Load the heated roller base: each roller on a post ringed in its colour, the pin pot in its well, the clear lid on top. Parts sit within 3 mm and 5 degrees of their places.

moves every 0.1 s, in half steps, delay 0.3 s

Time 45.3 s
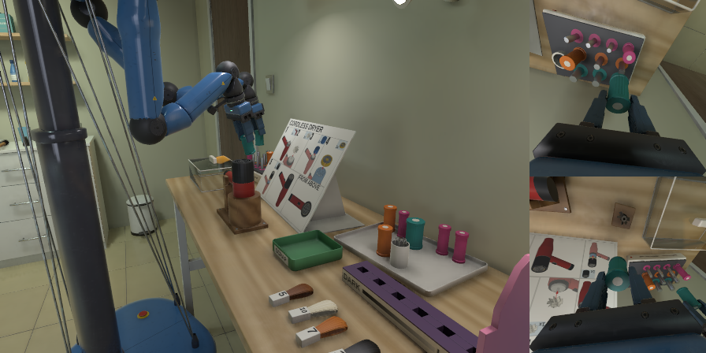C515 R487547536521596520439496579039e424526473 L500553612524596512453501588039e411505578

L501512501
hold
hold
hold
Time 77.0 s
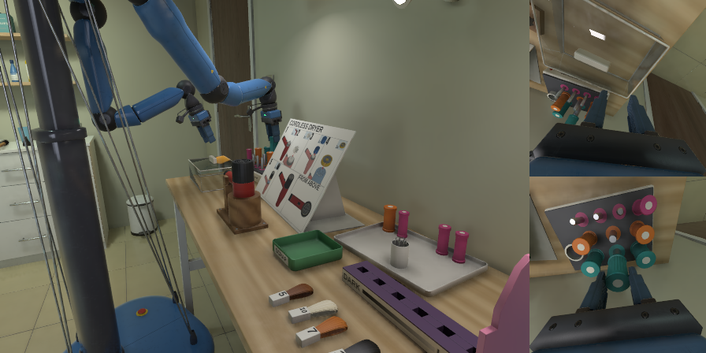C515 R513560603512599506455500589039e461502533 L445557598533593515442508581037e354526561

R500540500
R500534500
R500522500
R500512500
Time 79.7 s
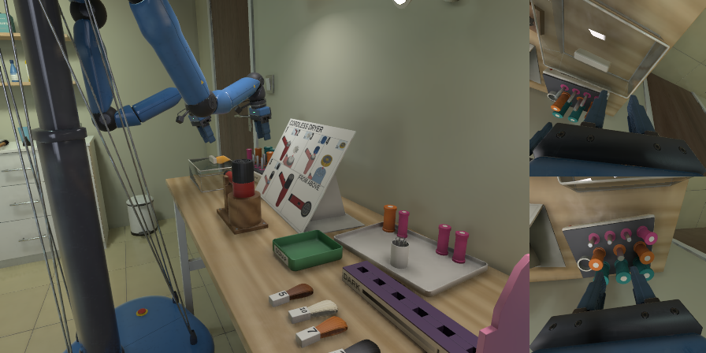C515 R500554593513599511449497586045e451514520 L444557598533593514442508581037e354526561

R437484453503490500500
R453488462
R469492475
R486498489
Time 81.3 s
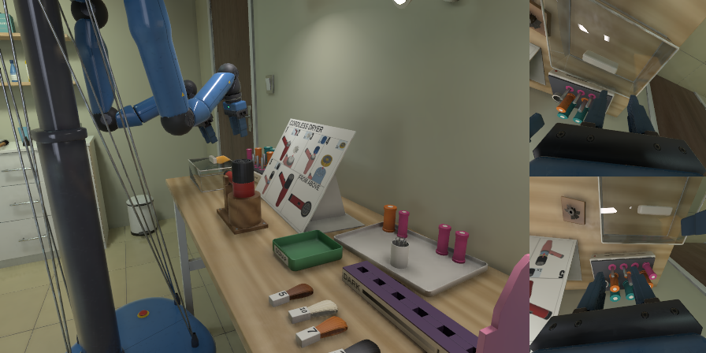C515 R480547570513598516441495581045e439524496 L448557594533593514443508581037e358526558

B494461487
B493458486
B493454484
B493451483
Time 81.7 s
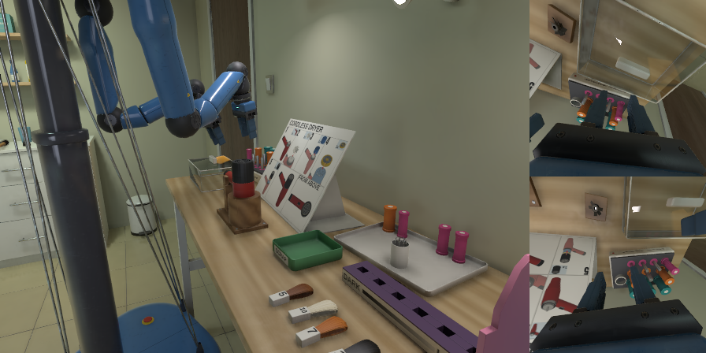C515 R490547555514598516444495583045e446524482 L459557580534593513445508583037e367526547

B493449483
B492447482
R500500500 B491446481
B491444481
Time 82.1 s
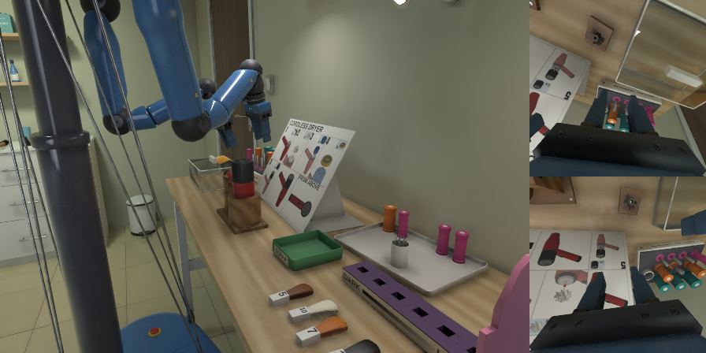C515 R501547535514598515447495585045e456524462 L471557561534593512449508585037e380526530

B491443481
B491443480
B491443480
B492443481
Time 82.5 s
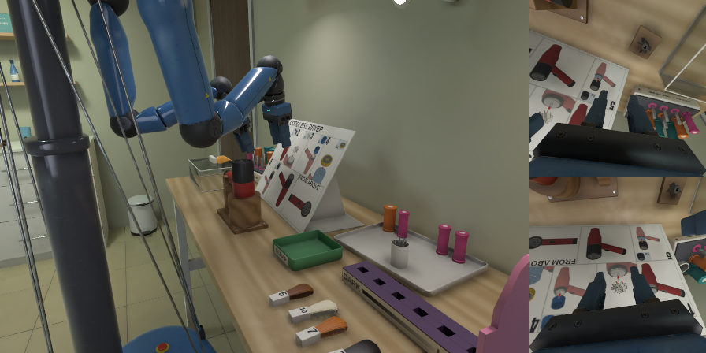C515 R518547504515598514453494588045e467524437 L490557532535593509454508589037e395526509

B492445481
B492446481
B492447482
B492450483
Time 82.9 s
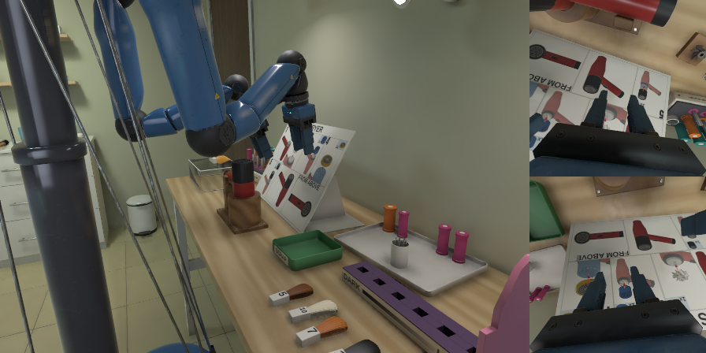C515 R532547473516598513458494591045e477524409 L505557503535593507460508591037e409526486

B492453484
B493455485
B494459486
B495463487
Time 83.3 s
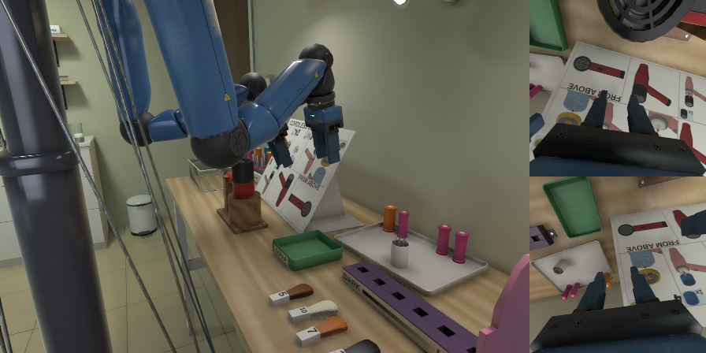C515 R543547445517598513464494593045e484524384 L518557476536593505465508593037e421526465

B495466488
B496470490
B496476492
B497480493
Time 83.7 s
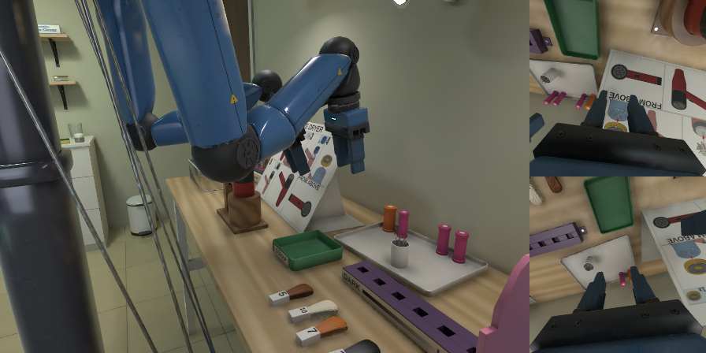C515 R550547421517598512468494595045e489524364 L527557454536593504469508595037e430526447

B498485494
B499490496
B499495498
hold
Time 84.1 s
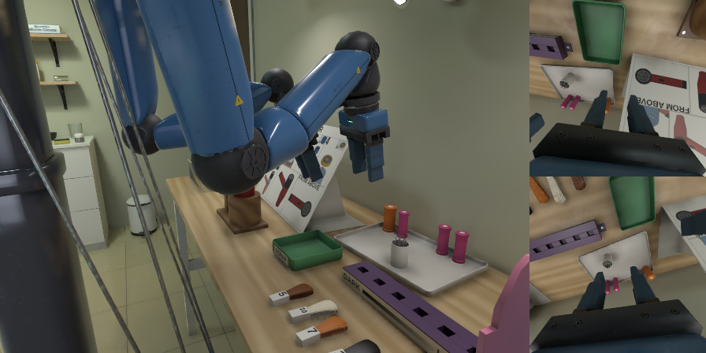C515 R554547407517598511470494595045e491524351 L532557440536593503472508596037e434526436

hold
R516508504500498500500
R537518502500496497487
R559528502500492497500
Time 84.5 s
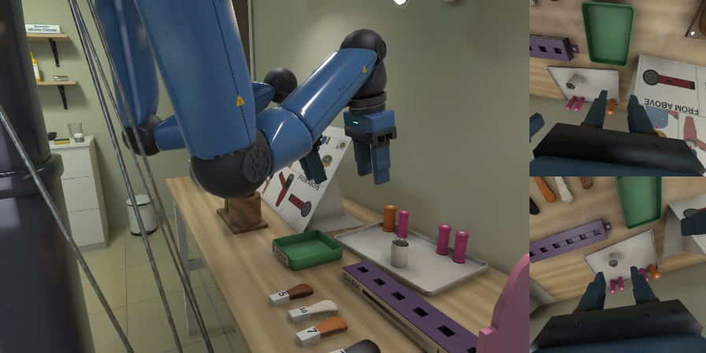C515 R555547403518598511471494596045e492524348 L533557437536593503473508596037e436526433

R578534506499490496500
R588540507499488496500
R592542509500488494500
R592542509500488492500
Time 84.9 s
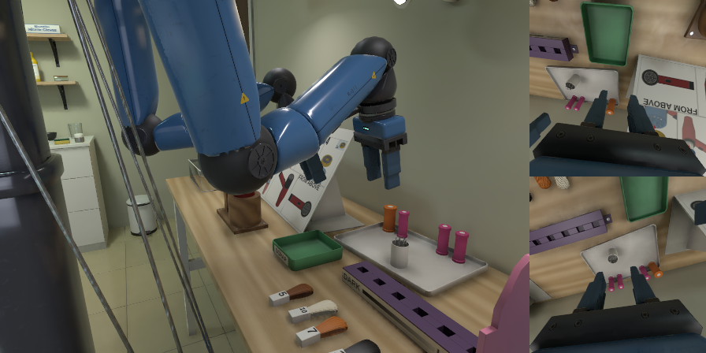C515 R563551404518598512468495595045e495523349 L533557437536593502473508596037e436526433

R592542509499486493500
R591544507500486494500
R589542506500488494500
R575538506500490494500
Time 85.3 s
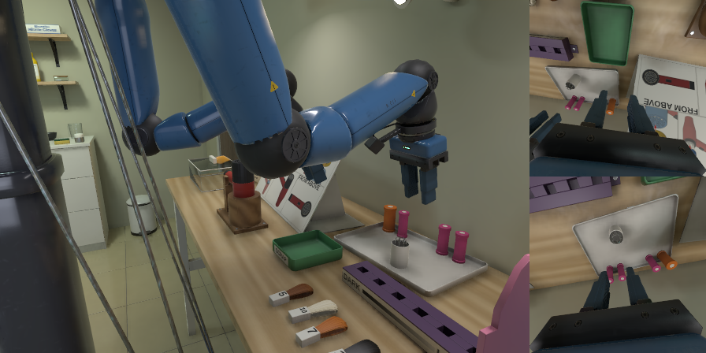C515 R583561406521597512459497591032e506519354 L533557437536593502472508596037e436526433

R555532506500492494500
R531526502
R510520501
R501510501
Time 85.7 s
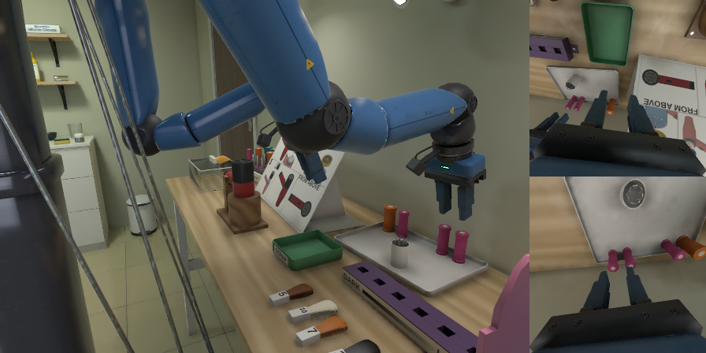C515 R602571408522596514451499587032e520511359 L533557437536593502472508596037e436526433

R500502500
hold
hold
hold
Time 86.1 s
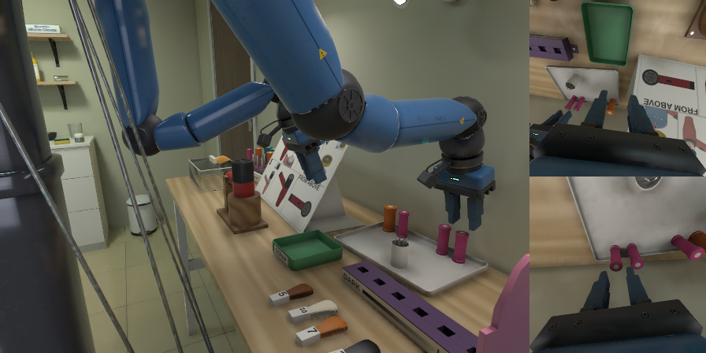C515 R606575408524596514449500586032e523509360 L533557437536593502473508596037e436526433

hold
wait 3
R499504496
R500508494
R500512497
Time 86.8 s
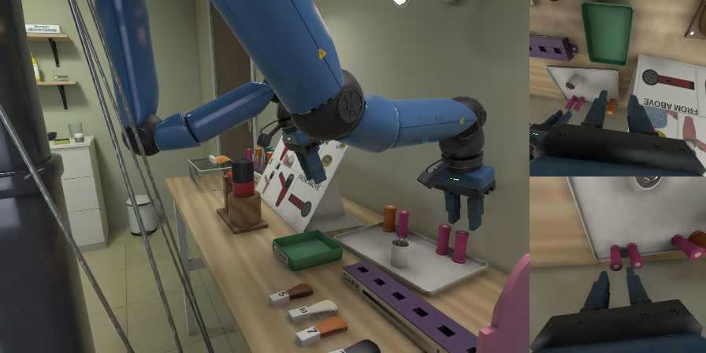C515 R606575408524596514449500586032e523509360 L533557437536593502473508596037e436526433

R499518499
R499530499
R500536500500500500489
R500526500
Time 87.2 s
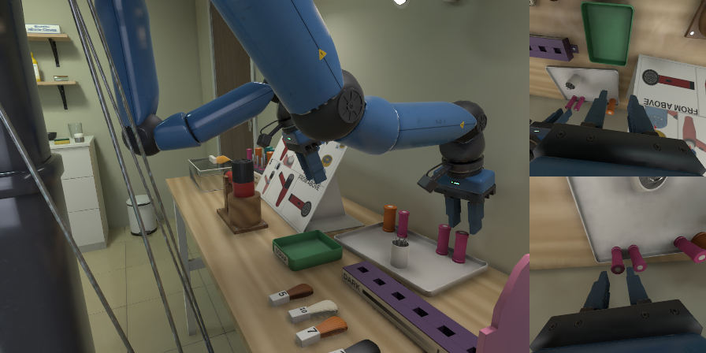C515 R606577407524596514449500586032e523509360 L533557437536593502473508596037e436526433

R499514501
hold
hold
hold
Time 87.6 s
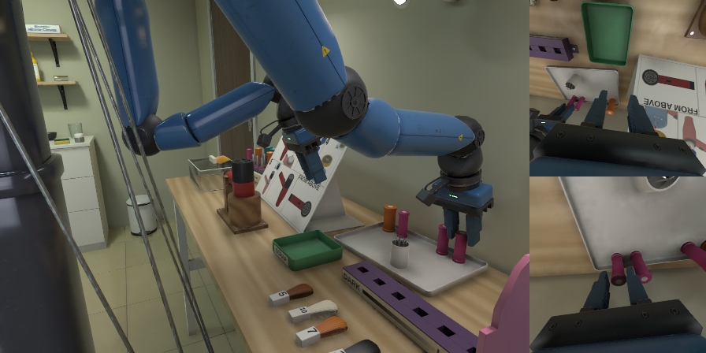C515 R606584407524596514449500586032e525508361 L533557437536593502473508596037e436526433

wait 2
R497482497 L503486500
R493462493 L508472500501502501500
R481446482 L521472501507510504500
R469436469500502500500 L537478502513518510500
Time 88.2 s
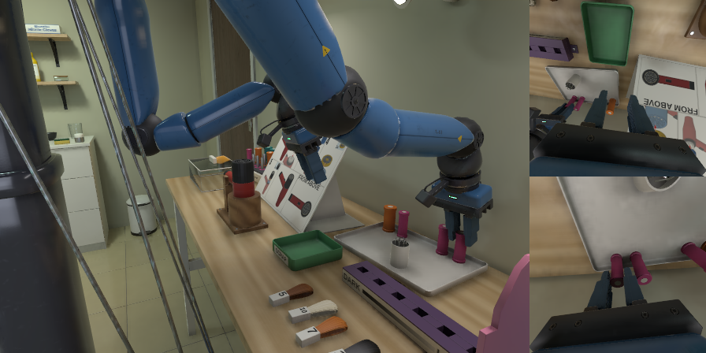C515 R606584407524596514449500586024e525508361 L533557437536593502473508596037e436526433

R454436455501506501500 L544486501517522514500
R444444446501508501500 L547490501520524514500
R438454440500508500500 L548494502521526515500
R434460439499508501500 L554496505521524515500
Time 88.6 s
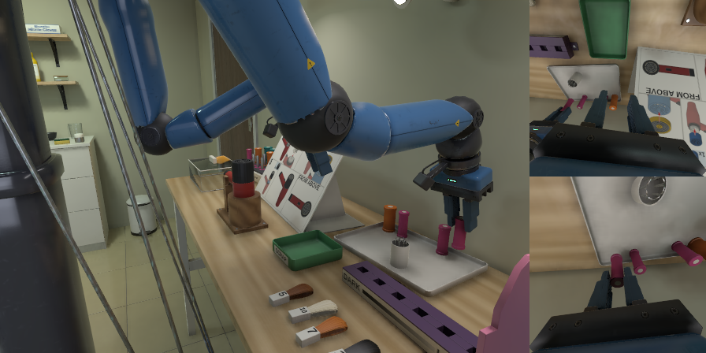C515 R603575404524596514449500586024e518513356 L536552437534594504478504597037e444526433

R433464437499510501500 L565496505520522514500
R431468436500510500500 L576498505519522513500
R431472436500508500500 L591504507514512508500
R433472434501508501500 L596512510509500503500
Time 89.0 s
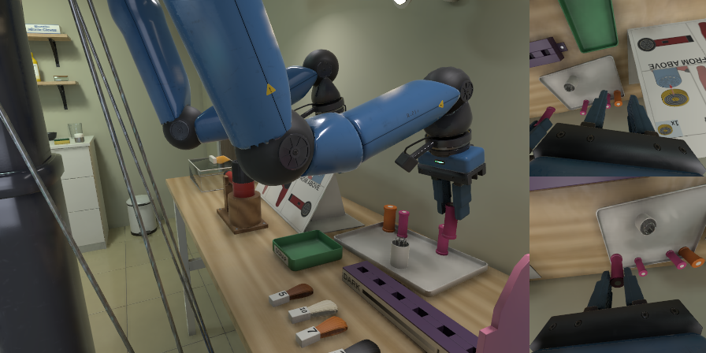C515 R588562391525596513455499589024e504521347 L549550438523596515499485599037e461522432

R431472433500510503500 L588524516500486497500
R431472436499510501500 L574536522491476492500
R436474440500508500500 L551544525486470489500
R441476446500506500500 L529546525484468487500
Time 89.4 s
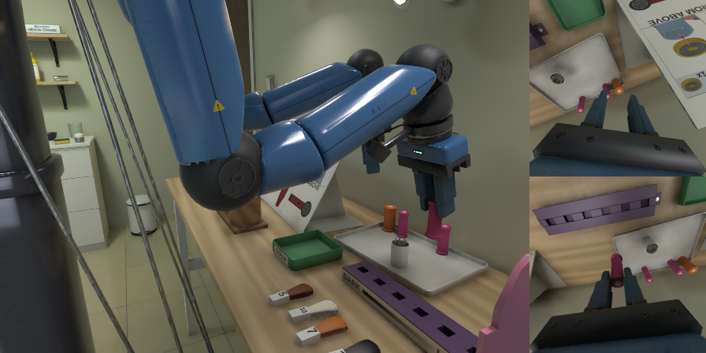C515 R575555378526596512460499592024e489525339 L566551439518596523510475596037e480514430

R456482460 L516544524483470486500
R473488473 L512542520483470486500
R487494487 L512544517483470489500
L510544513483472489500
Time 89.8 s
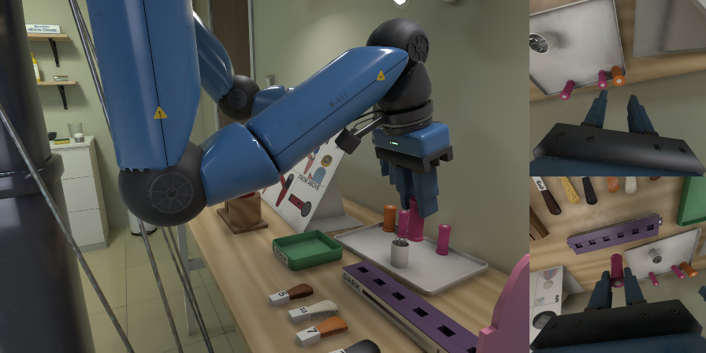C515 R559549363527596511467498594024e475526333 L581561444519596519488483598037e490508433

L507540510489480492500
L501534504496490496500
L500518500
R499500499
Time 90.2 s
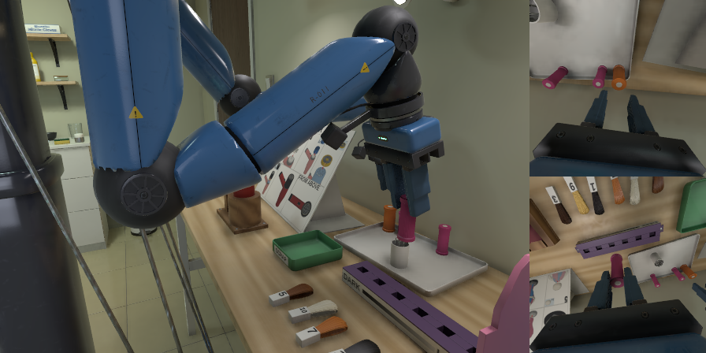C515 R555547360527596511467499594024e471526332 L583571448524596512465497594037e490508436

hold
L499500501
hold
L500504500
